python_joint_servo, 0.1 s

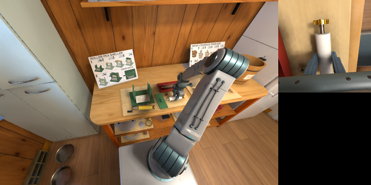R joints 53 41 25 106 -27 38 -103, 477 -279 46, 1 0 -100, -100 -1 -1, 31. Torso joints 492. Base. Camera 2 134 722, 66 -13 -74, -20 -98 0
arm.servo_j([0.924, 0.723, 0.436, 1.855, -0.464, 0.657, -1.798])
arm.gripper.move(0.031)
torso.move(0.492)
base.move(0.000, 0.000, 0.000)

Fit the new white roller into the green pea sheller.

arm.servo_j([0.938, 0.633, 0.486, 1.856, -0.411, 0.747, -1.811])
arm.gripper.move(0.000)
